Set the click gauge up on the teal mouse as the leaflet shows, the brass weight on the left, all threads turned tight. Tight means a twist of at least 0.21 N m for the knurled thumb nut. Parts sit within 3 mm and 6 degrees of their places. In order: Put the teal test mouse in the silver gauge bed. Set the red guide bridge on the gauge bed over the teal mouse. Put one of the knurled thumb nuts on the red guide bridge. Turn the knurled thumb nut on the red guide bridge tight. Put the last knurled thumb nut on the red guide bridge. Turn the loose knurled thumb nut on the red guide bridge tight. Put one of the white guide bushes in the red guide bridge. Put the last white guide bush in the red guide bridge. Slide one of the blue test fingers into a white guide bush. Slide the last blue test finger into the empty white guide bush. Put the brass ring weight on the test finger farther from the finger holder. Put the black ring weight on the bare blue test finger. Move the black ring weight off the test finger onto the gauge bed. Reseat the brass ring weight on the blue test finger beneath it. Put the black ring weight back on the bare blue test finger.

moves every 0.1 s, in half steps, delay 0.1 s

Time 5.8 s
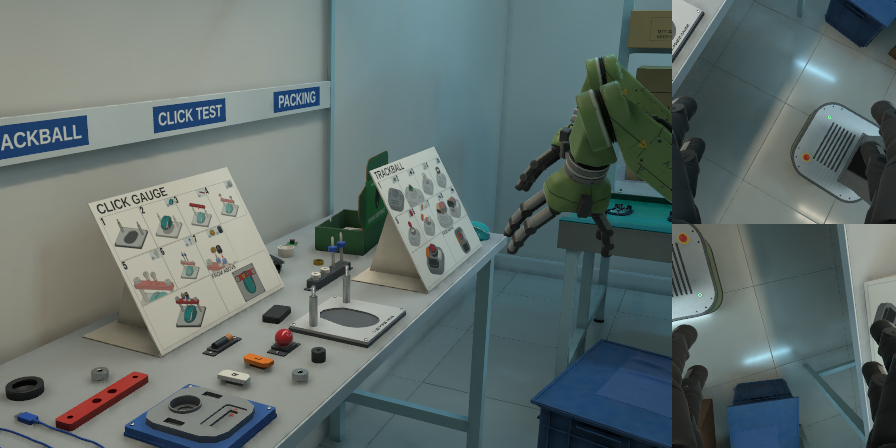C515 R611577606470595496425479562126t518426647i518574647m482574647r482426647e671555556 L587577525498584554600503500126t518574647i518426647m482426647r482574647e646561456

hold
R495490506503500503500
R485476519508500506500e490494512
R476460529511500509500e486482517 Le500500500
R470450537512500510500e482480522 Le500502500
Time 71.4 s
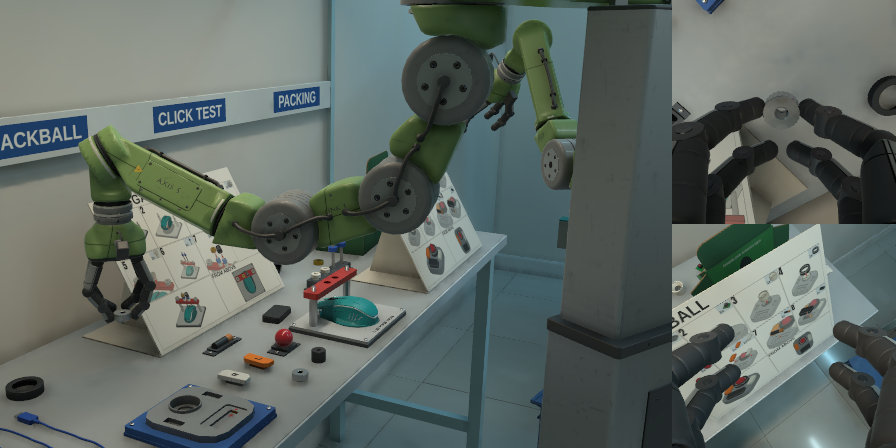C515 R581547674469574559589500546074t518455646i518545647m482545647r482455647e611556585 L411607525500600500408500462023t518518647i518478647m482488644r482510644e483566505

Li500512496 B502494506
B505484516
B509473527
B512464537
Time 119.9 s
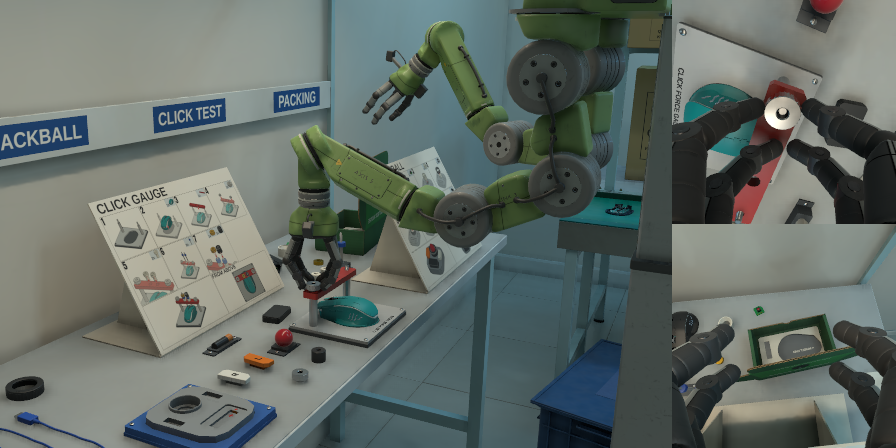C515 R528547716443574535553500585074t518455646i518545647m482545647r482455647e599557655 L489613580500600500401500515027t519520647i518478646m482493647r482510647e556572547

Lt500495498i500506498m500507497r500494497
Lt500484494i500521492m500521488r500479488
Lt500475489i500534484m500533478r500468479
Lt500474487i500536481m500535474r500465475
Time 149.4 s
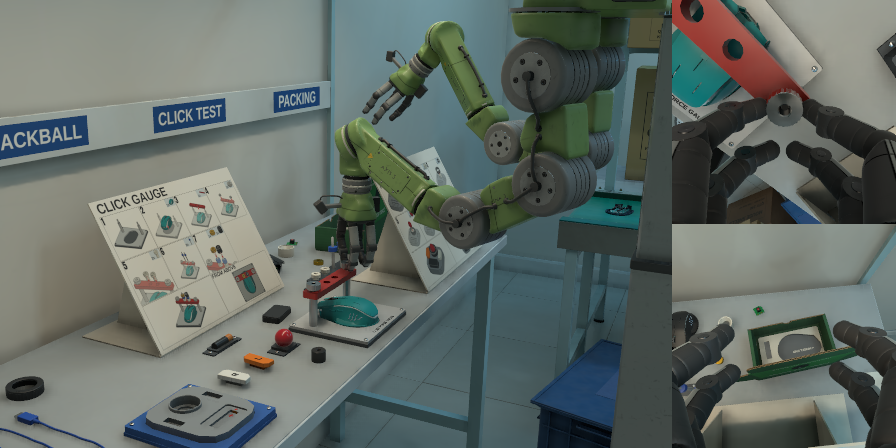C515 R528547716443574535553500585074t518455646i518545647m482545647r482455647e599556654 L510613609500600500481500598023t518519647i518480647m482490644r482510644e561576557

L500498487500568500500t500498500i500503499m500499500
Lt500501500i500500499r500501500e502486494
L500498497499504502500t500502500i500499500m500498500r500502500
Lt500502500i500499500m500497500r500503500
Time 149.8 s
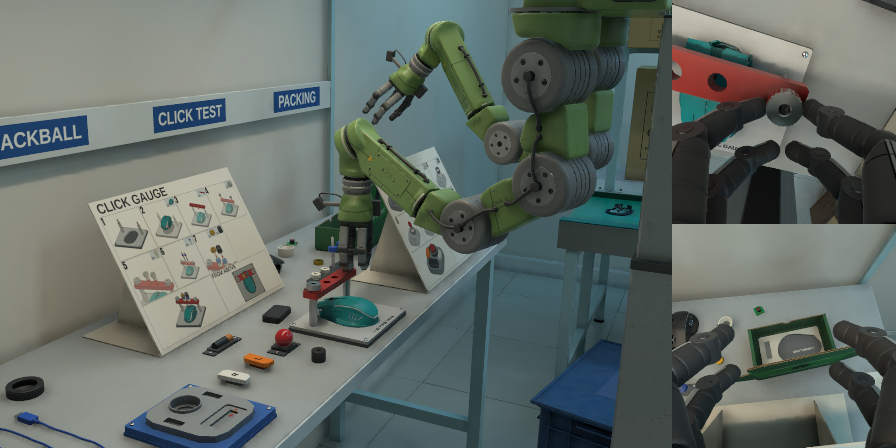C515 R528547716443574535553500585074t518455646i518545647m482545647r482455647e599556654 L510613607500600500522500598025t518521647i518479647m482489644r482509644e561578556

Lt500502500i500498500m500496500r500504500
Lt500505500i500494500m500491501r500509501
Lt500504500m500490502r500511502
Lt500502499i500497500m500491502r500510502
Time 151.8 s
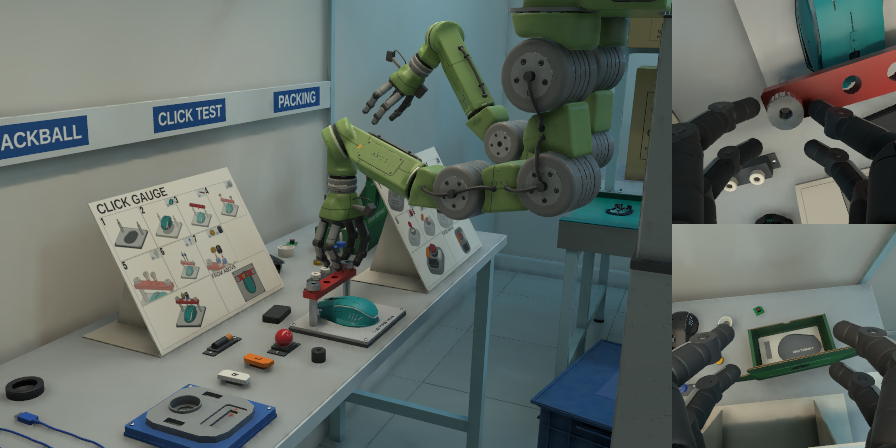C515 R528547716443574535553500585074t518455646i518545647m482545647r482455647e599556654 L502613611500600500434500425036t518525646i518474647m482475647r482525647e558564558

L495500481500382500500
L500498482500382500500e506492489
Re499502502 L504498480500384500500e507498488
L508498481500384500500e509506489
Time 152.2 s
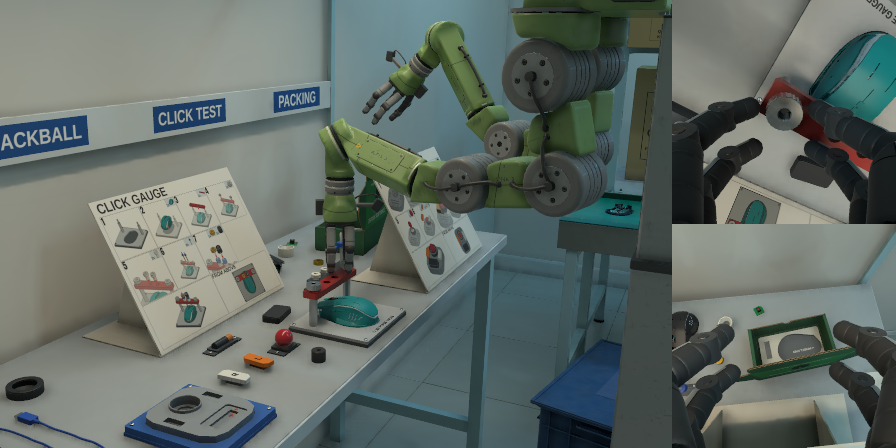C515 R528547716443574535553500585074t518455646i518545647m482545647r482455647e599556654 L502613607500600500526500403036t518525646i518474647m482475647r482525647e559560555

L511498483500382500500e509510489
L513500485500384500500e510510490
L515498489500384500500e509506492
L516498493501384498500e509506492
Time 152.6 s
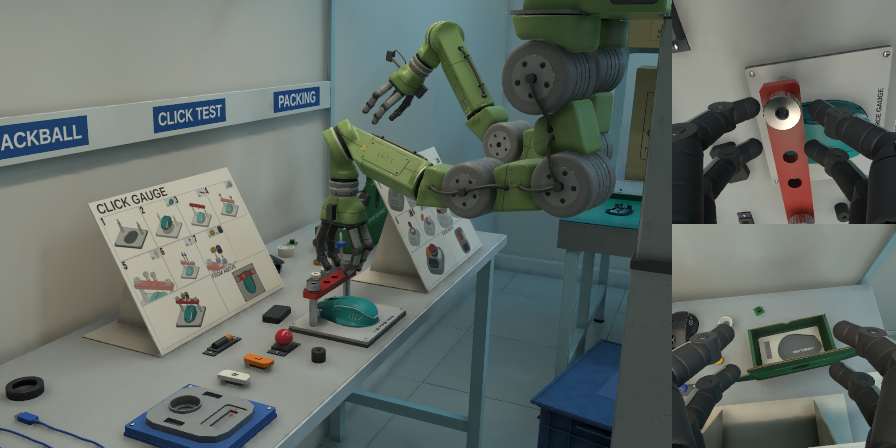C515 R528547716443574535553500585074t518455646i518545647m482545647r482455647e599557655 L503613604500600500585500448036t518525646i518474647m482475647r482525647e561562553

L519500495501384498500e509506495
L518500500500382500500e511506496
Re499498502 L519500502500382500500e506508499
L516498506500382500500e504500501
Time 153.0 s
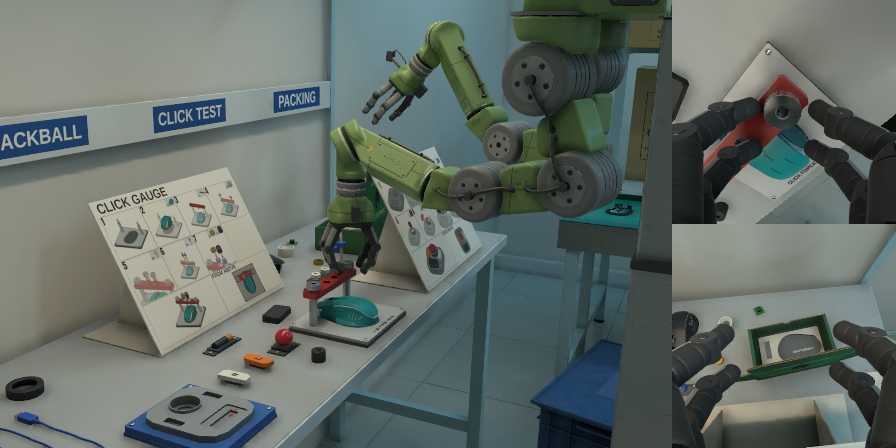C515 R528547716443574535553500585074t518455646i518545647m482545647r482455647e599557655 L508613604500600501591500542036t518525646i518474647m482475647r482525647e564563552

L515500510501384498500e502498504
L511500512501392498500e501494506
L508500506500432500500e499496504
L504498501500474500500
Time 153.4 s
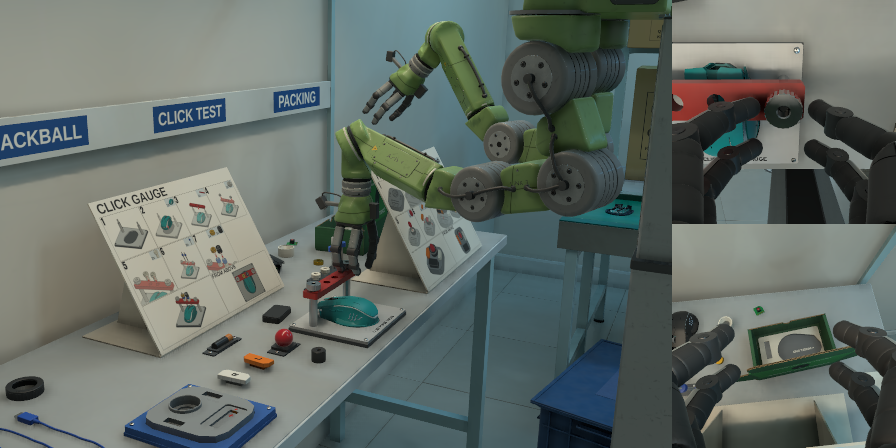C515 R528547716443574535553500585074t518455646i518545647m482545647r482455647e599556654 L510613606500600500540500592036t518525646i518474647m482475647r482525647e564562552

hold
L500498497
Lt500498500i500503500m500503500r500497500
Lt500495500i500505500m500505500r500494500
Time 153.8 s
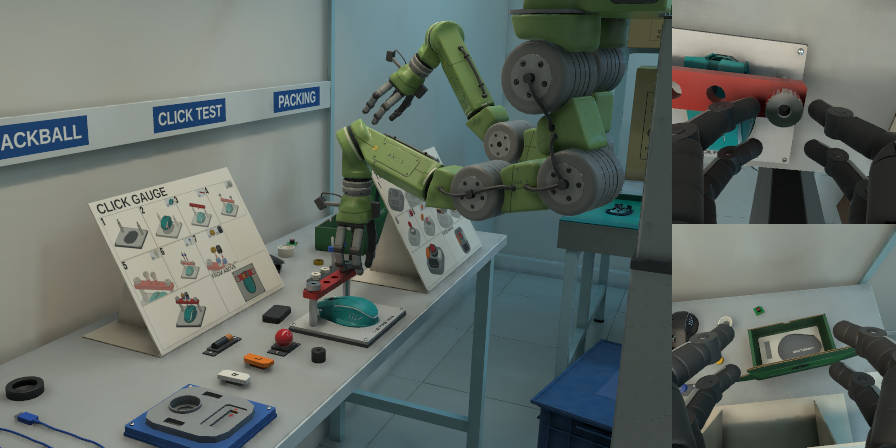C515 R528547716443574535553500585074t518455646i518545647m482545647r482455647e599556654 L510613606500600501538500592036t518525646i518474647m482475647r482525647e564562552

Li500505500m500505500
Lt500496500i500505500m500505500r500494500
Lt500496500i500505500m500505500r500496500
Lt500496499i500507498m500506498r500493498
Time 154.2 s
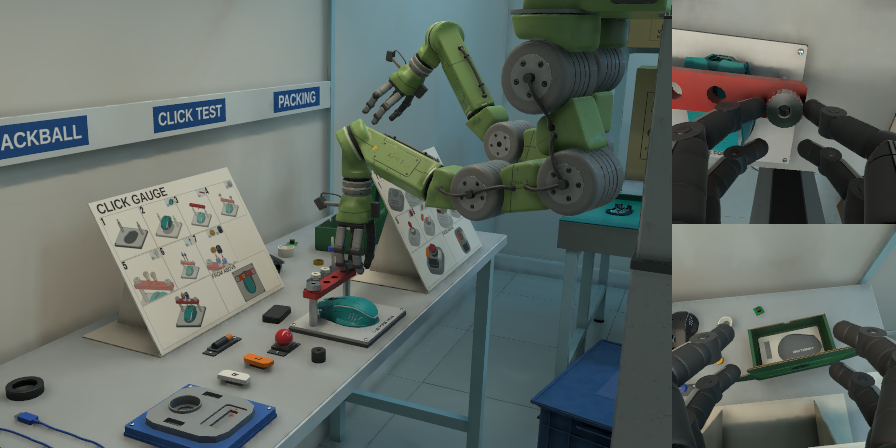C515 R528547716443574535553500585074t518455646i518545647m482545647r482455647e599556654 L510613606500600501538500592025t518520647i518479647m482481647r482518647e564562552

Lt500486494i500521491m500519491r500480491
Lt500478489i500533483m500529484r500470483
L500498497500508500500t500479491i500530485m500523488r500477487
L496498492500548500500i500530486m500516493r500485492
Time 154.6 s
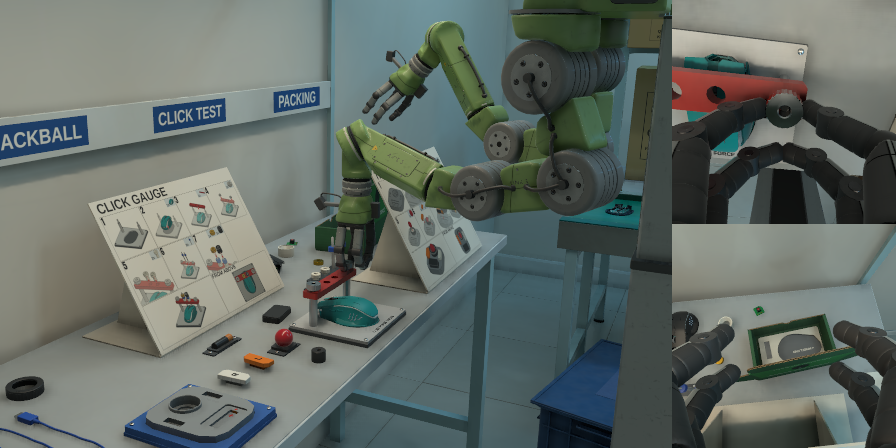C515 R528547716443574535553500585074t518455646i518545647m482545647r482455647e599556654 L510613606500600500539500592021t518518646i518481646m482494641r482505641e564562552

L493496486502592501500t500481492i500528487m500514494r500486493
L490498487502612501500t500482493i500527488m500513495r500487494
L486498489500616500500i500526489m500512495r500488495
L485496493499618502500t500484494i500525490m500511495r500489495
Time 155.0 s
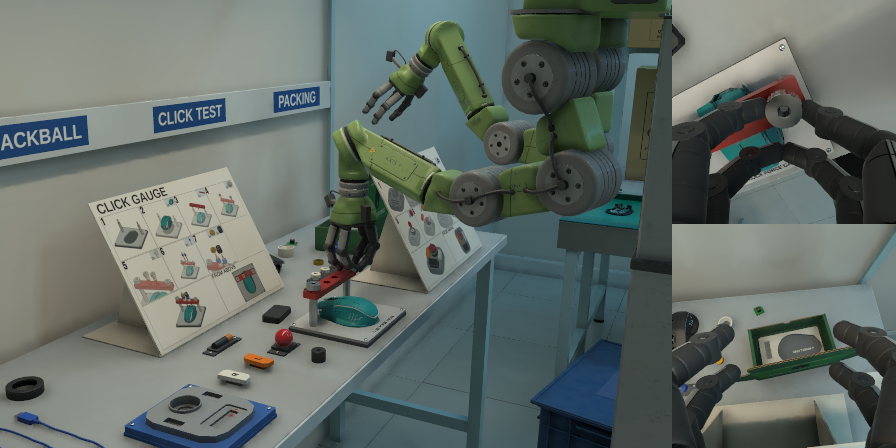C515 R528547716443574535553500585074t518455646i518545647m482545647r482455647e599556654 L508613604500600501588499548021t518518646i518481646m482494642r482505642e564565552

L484498497500618503500t500485495i500523491m500509496r500490496
L483498502502618501500t500487495i500521492m500507497r500492496
L485498506500616500500t500488496i500519493m500505498r500494498
L488498508500616500500t500490496i500517494m500503499r500496498
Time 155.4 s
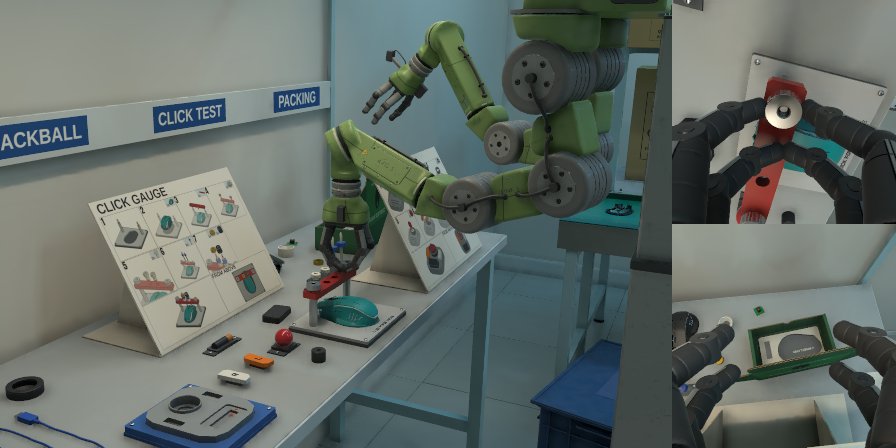C515 R528547716443574535553500585074t518455646i518545647m482545647r482455647e599556654 L504613604500600500593500464021t518518646i518481646m482494642r482506642e561568553

L490498512500618500500t500491497i500516495m500502499r500497499
L493498515502618501500t500492497i500514495m500501499r500498499
L497498516502618501500i500513496m500501500r500499500
L502498517500618500500t500492497m500499500
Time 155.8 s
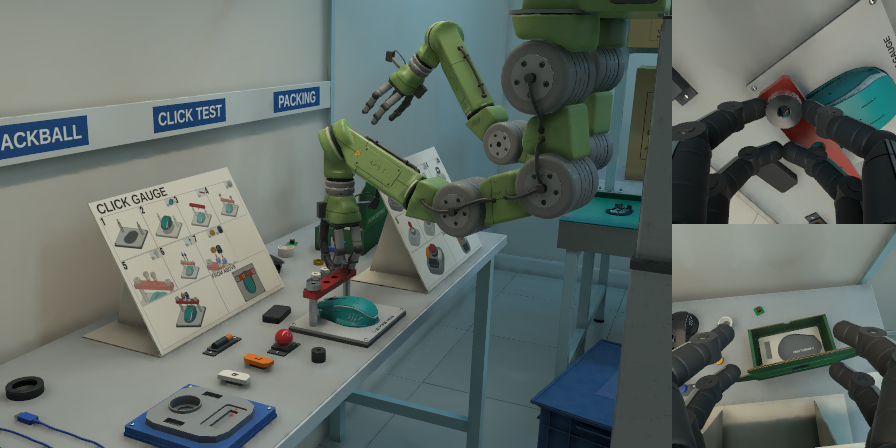C515 R528547716443574535553500585074t518455646i518545647m482545647r482455647e599556654 L501613606500600501532501405022t518519646i518480647m482493643r482506643e558571556

L504498517500616500500i500512496r500500499
L507498516500616500500r500500499e495504512
L511498515500618500500t500493497e500500510
L515498513502618501500t500491497i500513496m500502500r500499500e503500505
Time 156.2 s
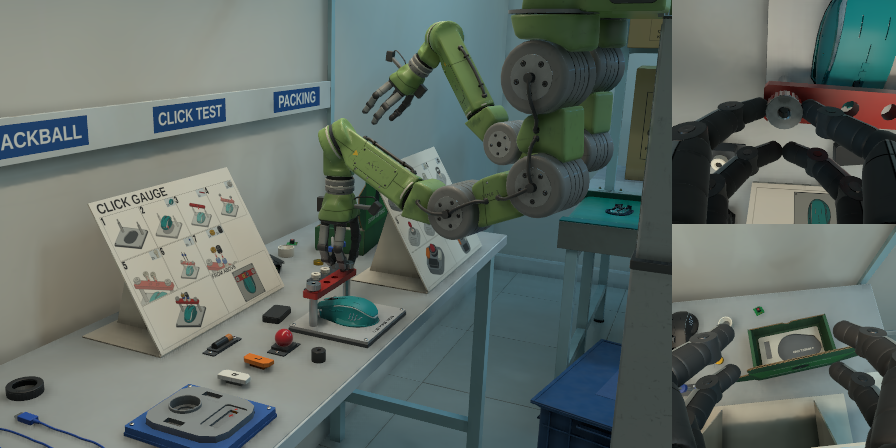C515 R528547716443574535553500585074t518455646i518545647m482545647r482455647e599556654 L502613611500600500439500421022t518519646i518481647m482492643r482507642e556572559

L518498510502616501500t500490496i500514495m500504499r500497499e506502502
L519498505500616500500t500488496i500515494m500505498r500495498e506500502
L520498501500618500500e507500501
L520498498500618500500t500489496i500514495m500503499r500497499e510500498
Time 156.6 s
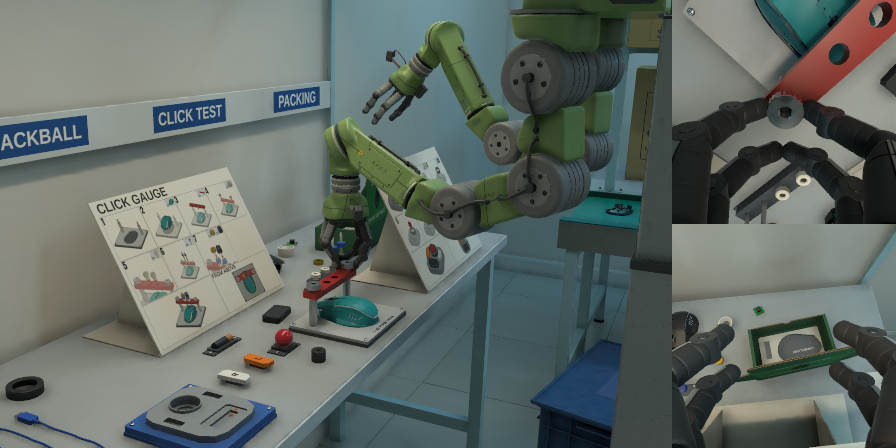C515 R528547716443574535553500585074t518455646i518545647m482545647r482455647e599556654 L505613612500600501401500484022t518519647i518482646m482493643r482506642e557573560

Re499502502 L521498494499618502500i500513495m500502499e512498492
L519498490500616503500
L516498487500616500500t500490496i500512496r500498499
L513498485500616500500m500502499
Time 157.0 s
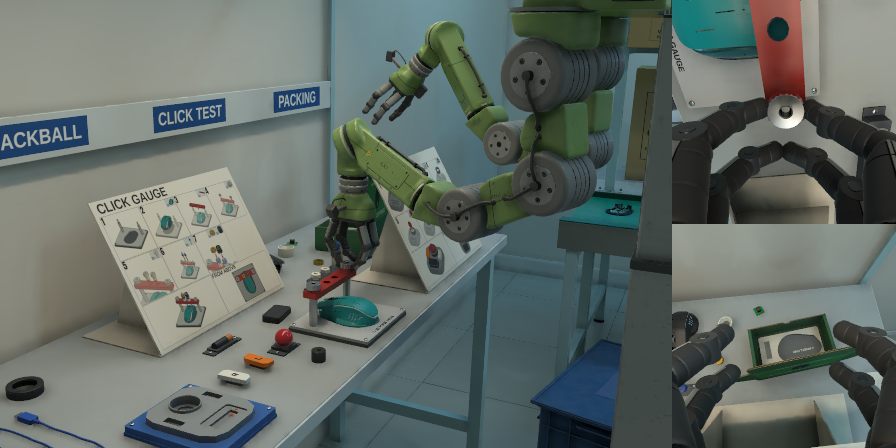C515 R528547716443574535553500585074t518455646i518545647m482545647r482455647e599556654 L509613611499600501425499566022t518520647i518482646m482493643r482506643e560574558

L510498482500616500500
L507498482500618500500
L504498483500610500500t500492498i500510497
L502498488500568500500t500498499i500504499m500501500r500499500
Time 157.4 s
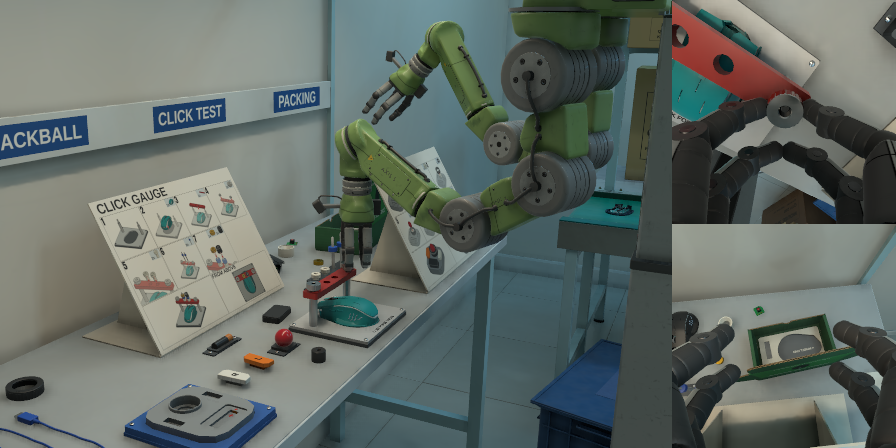C515 R528547716443574535553500585074t518455646i518545647m482545647r482455647e599556654 L510613607500600501511499599022t518519646i518481647m482493643r482506643e561578556

L502498494t500501500i500500499m500499500r500501500
Lt500502500i500499500m500498500r500502500
Lt500502500i500499500m500498500r500502500
Lt500503500i500498500m500497500r500503500
Lt500505500i500495500m500492501r500509501
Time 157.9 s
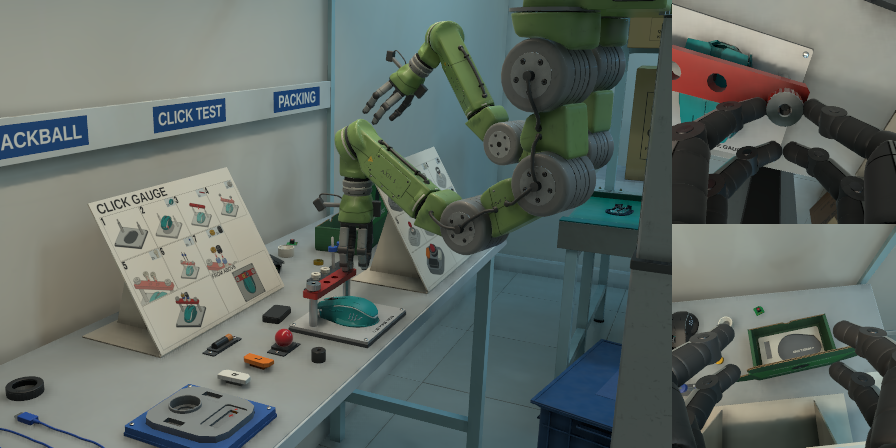C515 R528547716443574535553500585074t518455646i518545647m482545647r482455647e599556654 L510613607500600500522500598026t518521647i518479647m482491643r482508643e561578556

Lt500504500i500494499m500488502r500513502
Lt500502500i500497500m500488503r500513503
Lm500491503r500510503
L500498500500492500500m500494502r500506502
